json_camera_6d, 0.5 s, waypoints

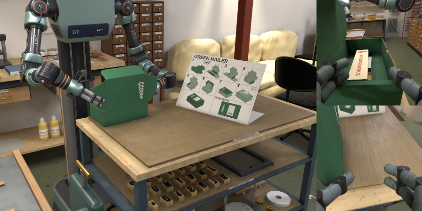R -253 -17 1458, 77 48 42, 40 16 -90, 48, tips 0 -33 145, 12 32 147, -12 32 147. L -120 -52 1754, -79 37 -48, -57 -17 80, 65, tips 0 41 146, 12 -40 147, -12 -41 147. Base. Camera 636, 0 -94 -33
{"right": {"position": [-0.253, -0.017, 1.458], "rotation": [0.501, -0.862, 0.072, 0.398, 0.156, -0.904], "gripper": 0.048, "thumb": [0.000, -0.033, 0.145], "index": [0.012, 0.032, 0.147], "middle": [-0.012, 0.032, 0.147]}, "left": {"position": [-0.120, -0.052, 1.754], "rotation": [-0.217, -0.912, -0.348, -0.571, -0.170, 0.803], "gripper": 0.065, "thumb": [0.000, 0.041, 0.146], "index": [0.012, -0.040, 0.147], "middle": [-0.012, -0.041, 0.147]}, "base": [0.000, 0.000, 0.000]}

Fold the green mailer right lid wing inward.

{"right": {"position": [-0.271, -0.024, 1.488], "rotation": [0.454, -0.891, 0.021, 0.406, 0.186, -0.895], "gripper": 0.048, "thumb": [0.000, -0.033, 0.145], "index": [0.012, 0.032, 0.146], "middle": [-0.012, 0.032, 0.147]}, "left": {"position": [-0.119, -0.040, 1.760], "rotation": [-0.233, -0.906, -0.354, -0.571, -0.167, 0.803], "gripper": 0.069, "thumb": [0.000, 0.045, 0.146], "index": [0.012, -0.040, 0.147], "middle": [-0.012, -0.040, 0.146]}, "base": [0.000, 0.000, 0.000]}
